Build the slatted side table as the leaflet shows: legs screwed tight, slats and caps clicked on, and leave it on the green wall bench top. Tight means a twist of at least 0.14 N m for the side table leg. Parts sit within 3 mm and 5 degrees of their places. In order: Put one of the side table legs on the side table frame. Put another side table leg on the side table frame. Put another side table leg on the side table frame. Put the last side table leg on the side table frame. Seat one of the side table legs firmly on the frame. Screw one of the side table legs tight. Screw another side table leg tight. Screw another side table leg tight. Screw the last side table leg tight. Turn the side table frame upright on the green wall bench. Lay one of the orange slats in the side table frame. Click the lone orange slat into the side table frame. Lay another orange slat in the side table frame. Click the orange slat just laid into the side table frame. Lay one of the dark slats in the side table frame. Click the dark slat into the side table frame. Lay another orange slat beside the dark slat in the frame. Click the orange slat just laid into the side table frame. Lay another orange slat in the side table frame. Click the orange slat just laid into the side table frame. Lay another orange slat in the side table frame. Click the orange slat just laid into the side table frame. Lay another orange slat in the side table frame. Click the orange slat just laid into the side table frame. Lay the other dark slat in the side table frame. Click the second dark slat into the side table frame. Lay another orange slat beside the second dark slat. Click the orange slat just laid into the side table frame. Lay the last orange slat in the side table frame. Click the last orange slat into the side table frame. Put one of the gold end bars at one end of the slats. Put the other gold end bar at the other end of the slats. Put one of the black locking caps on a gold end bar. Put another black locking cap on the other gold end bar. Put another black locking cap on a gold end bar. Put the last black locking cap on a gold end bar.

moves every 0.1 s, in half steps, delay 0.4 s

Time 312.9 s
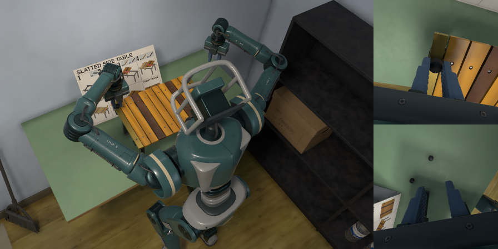C554 R550790555500600500589500455031e613758522 L437797485500600501586500551019e419736412

L500500500
L500506500
L500512500
L500514500
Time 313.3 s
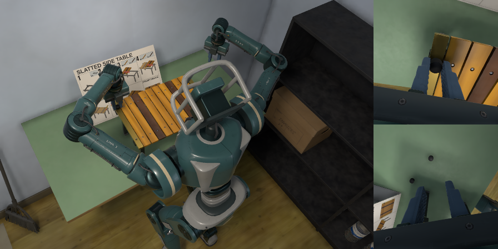C554 R550790555500600500589500455031e613758522 L437799485499600501586500551019e419736412

L500514500
hold
hold
L500506500
L500500500
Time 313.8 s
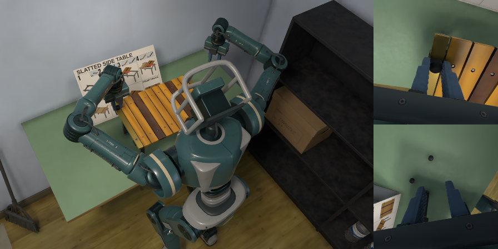C554 R550790555500600500589500455031e613758522 L437799485499600501586500551019e419737412

hold
hold
L500500500500500500513
hold
hold
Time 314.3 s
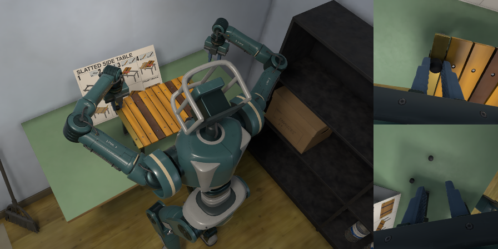C554 R550790555500600500589500455031e613758522 L437800485500600500586500551019e419737412

hold
R497502500 L500496500
R484516502 L500482500
R467532502 L497466497
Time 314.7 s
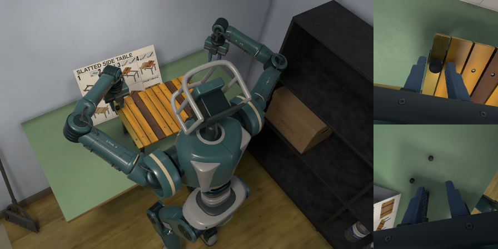C554 R550790555500600500589500455031e613758522 L437800485500600500586500551032e419737412

R446556504496500501500 L483454480500496500500
R432576504490500504500 L465452458500492500500
R424590504485500507500e448514525 L444458429500484500500
R424592507482500510500e442518525 L428472408500476500500
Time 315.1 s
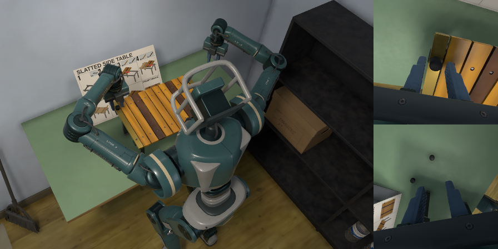C554 R548792556500600500589500455031e612758522 L437797484500600501586500551032e419736412

R427596507478500512500e438526524 L418486395499470499500
R431598505478500512500 L415498392499468499500
R439598500485500510500 L416506394499466499500e488524391
R448594494490500507500 L418510392499466501500
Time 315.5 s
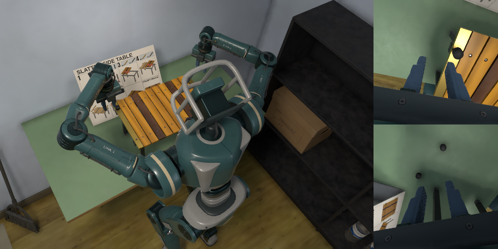C554 R533808557496600492589500455031e603761527 L428788474500600501581500558032e417733402

R462582488 L418510392499468501500
R474564486 L419510397497472500500
R486542489 L431506413497478500500
R494528492 L444504429499486501500
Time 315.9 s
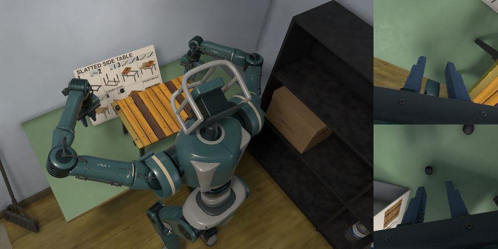C554 R520828557490597478589499455031e591767531 L411788451501600501565499576032e412737379

R499514496 L461502451499494501500
R501506499 L474502469
L488500486
hold
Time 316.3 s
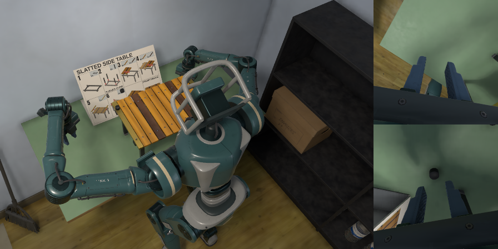C554 R515840555489597477589500455031e585773532 L396790431500600500550499586032e413745361

hold
hold
R497518497
R493538493
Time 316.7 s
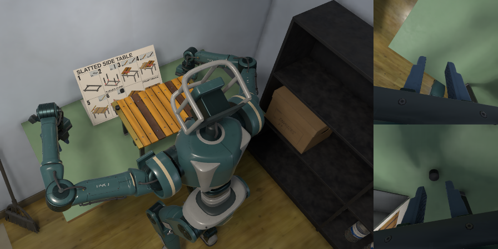C554 R515842554489597477589500455031e585774532 L391790425500600500549500587032e414748356

R493548490
R493544490
R494536492
R496528493
R500514497
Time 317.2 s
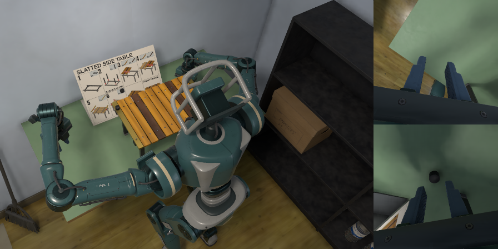C554 R514845554489597477589500455031e584775531 L391790425500600500549500587032e414748356

hold
hold
hold
R500500500500500500468
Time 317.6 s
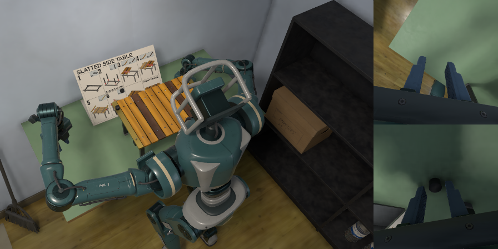C554 R513853552489597477589500455031e582779531 L391790426500600500549500587032e414748356

hold
hold
hold
hold
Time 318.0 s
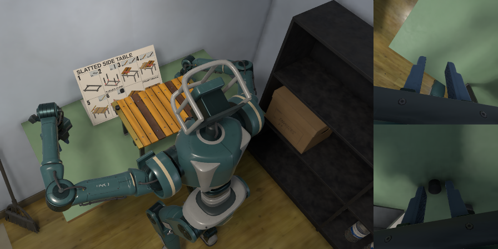C554 R513854552489597477589500455030e583779531 L391790426500600500549500587032e414748356

hold
R500486500
R499464501
R497432503500498500500
R497402506500494500500
R495380511500488500500
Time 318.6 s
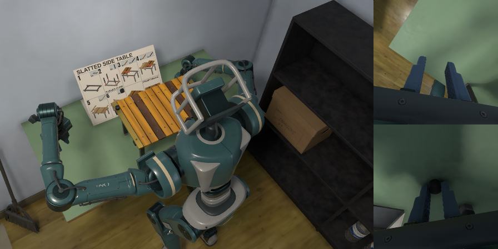C554 R513854552489597477589500455019e583779531 L391790426500600500549500587032e414748356

R492370517501482499500
R486374520501480499500
R479374519501478499500
R473376513501476499500e452440501
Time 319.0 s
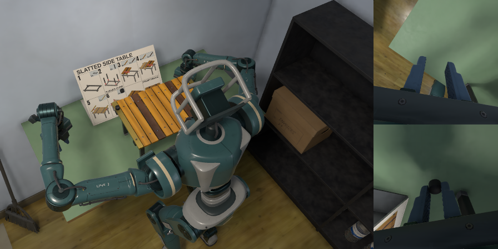C554 R513841553489597477590500457019e584774532 L391790426500600500549500587032e414748356

R466374506503474500500e443438498 Le501492501
R457382487503474500500
R447392463501472499500
R441410437501472499500
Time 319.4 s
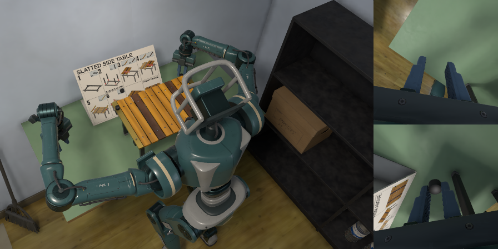C554 R510814556492597477595500470019e580764533 L391790426500600500549500587032e414748356

R441432415501472499500e454450484
R442450396500472500500e460456484
R446466386499470499500e463456481
R450480382497472500500e462466482
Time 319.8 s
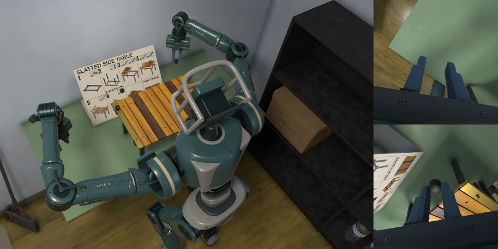C554 R501789554497597477599501489019e567752532 L391790426500600500549500587032e414747356

R453488379497472500500e459476482
R457494378497474500500
R457498375497474500500
R460502375497474500500
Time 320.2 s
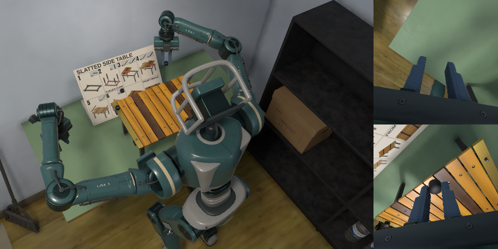C554 R489777533503597478600500510019e558743528 L391790425500600500549500587032e414747356

R461508373497474500500
R464510376497476500500
R465512375496478499500
R467516373497484500500
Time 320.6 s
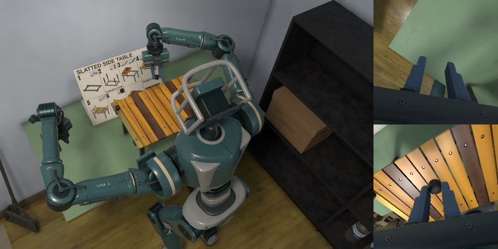C554 R480776508507597478596499529019e549739524 L391790426500600500549500587032e414747356

R465520375497488500500
R470522379
R471524383
R476526399499500501500
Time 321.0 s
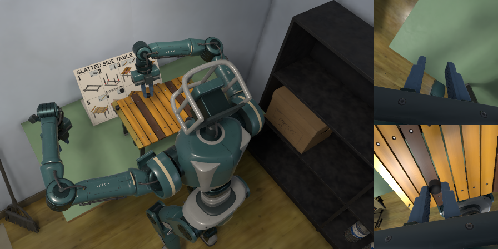C554 R472778482512597478589499546019e535738517 L391790426500600500549500587032e414747356

R480526420
R488526446
R494522472
R498516490
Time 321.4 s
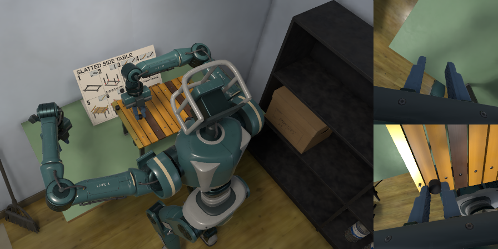C554 R466782456514597478586499551019e522738507 L391790426500600500549500587032e414747356

R499508499
hold
hold
hold
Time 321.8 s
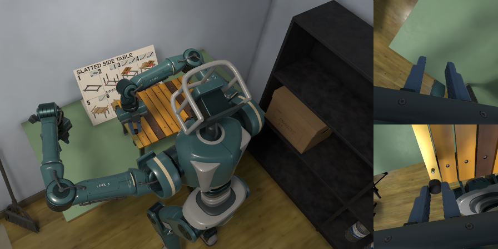C554 R463787444513597478586500551019e516739500 L391790425500600500549500587032e414747356

R500510500501500501500
R501522499
R501528499
R500528500
R500524500
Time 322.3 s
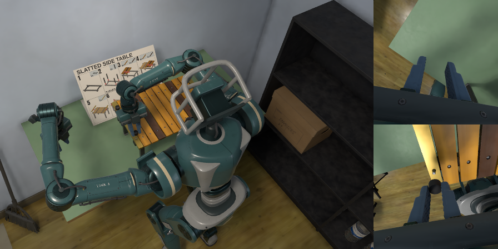C554 R462788443513596477586500550019e515740500 L391790426500600500549500587032e414747356

R500518500
R501514501
R500512500
hold
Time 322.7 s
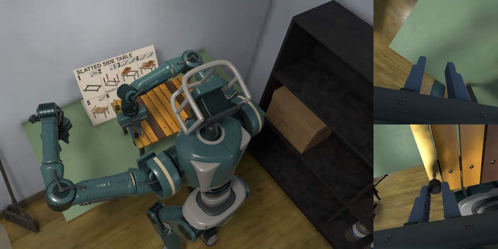C554 R463793443513597478586500550019e515742501 L391790426500600500549500587032e414747356

R500504500
hold
hold
R500506500
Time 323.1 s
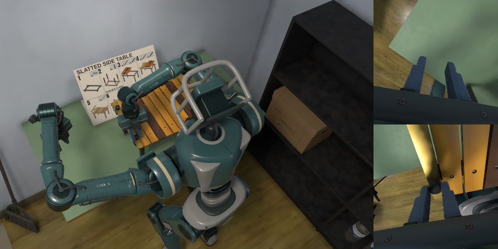C554 R463797443513597478586500550019e515743501 L391790426500600500549500587032e414747356

R500512500
R500514500
R500512500
R501514501
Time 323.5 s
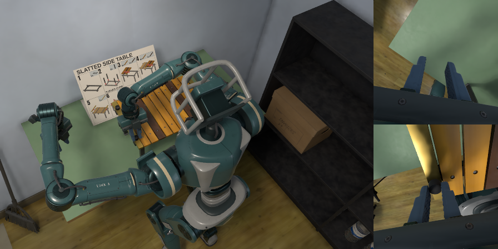C554 R463797443513597478586500550019e515744501 L391790425500600500549500587032e414747355

R501510501
R501504501
R501498501
hold
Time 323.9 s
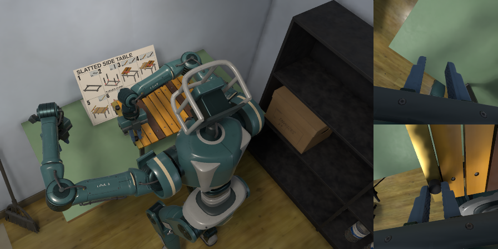C554 R463799443512597478586501550019e515744502 L391790425500600500549500587032e414747356

hold
hold
R500498503500498500513
hold
hold
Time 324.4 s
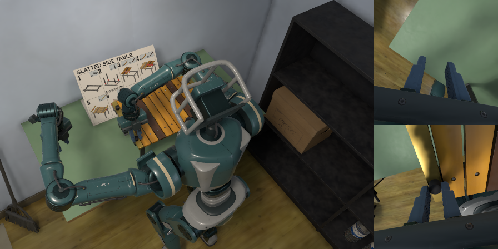C554 R463799443513597478586500550019e515744502 L391790425500600500549500587032e414748355

R500498500
R501488499
R501472499
R510460510
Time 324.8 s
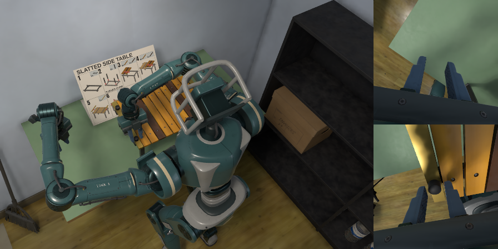C554 R463799443513597478586500551032e515744502 L391790426500600500549500587032e414747356

R527458529
R550460554
R572460578
R585466593
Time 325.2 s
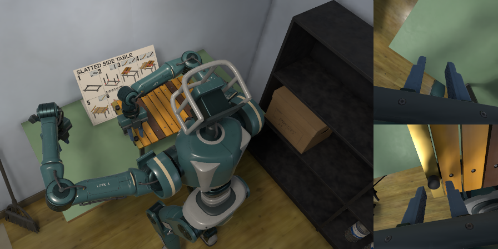C554 R463795443513597478586500551032e515743501 L391790426500600500549500587032e414747356

R588472599501500499500
R588480602503500500500
R587486606504500501500
R585492608506498503500
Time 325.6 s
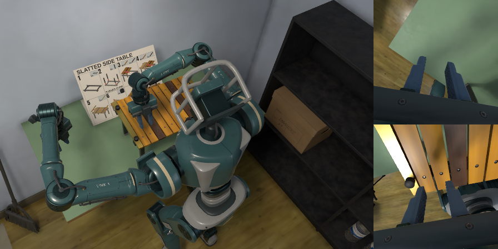C554 R475786456512597478586501551032e525739510 L391790426500600500549500587032e414747356

R584496612509498503500
R581502612509498503500e616516524
R580508610509498503500e613520515
R578514612509496503500
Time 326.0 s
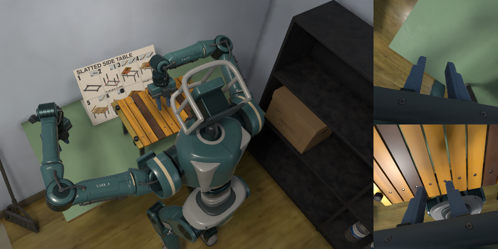C554 R493782477511597480586501551032e548739524 L391790425500600500549500587032e414747355

R577522613510496504500
R575530615510498504500
R573536615510498504500
R568544611510498504500
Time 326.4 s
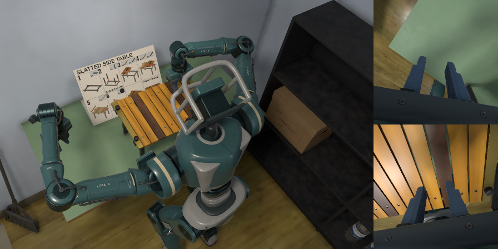C554 R510783500508599485586501552032e573743530 L391790426500600500549500587032e414748356

R565554608510498504500
R561566604510498504500
R557578600510498504500
R550590590507498504500e542528482
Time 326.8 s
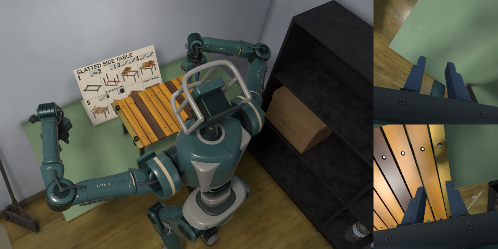C554 R525789523504600491585501553032e593751529 L391790426500600500549500587032e414747355

R545602580506498503500e529526487
R535612565506498503500e515526493
R526620551e507528498
R516612532e497524503
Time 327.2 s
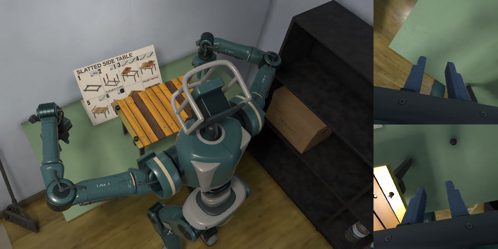C554 R537804544501600497584500554032e607759525 L391790426500600500549500587032e414747355

R507598518e490520504
R503576508
R500550503
R500528500
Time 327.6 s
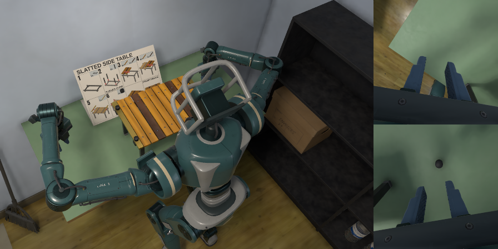C554 R545827556500600499584500555032e611764523 L391790426500600500549500587032e414748355

hold
hold
R500500500
hold
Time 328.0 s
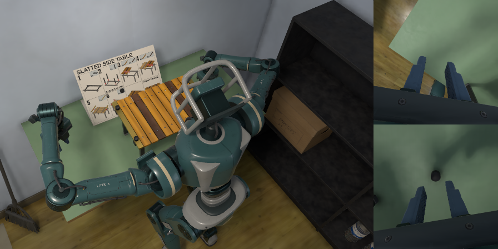C554 R545841558500600500583500555032e610768524 L391790426500600500549500587032e414747356

R500512500
R500530500
R500544500
R500548500
R500542500
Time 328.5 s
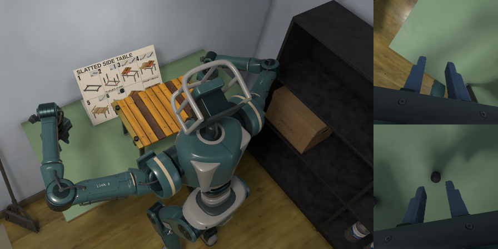C554 R545842558500600500584500555032e609768524 L391790426500600500549500587032e414747356

R501532501
R501520501
R500510500
hold
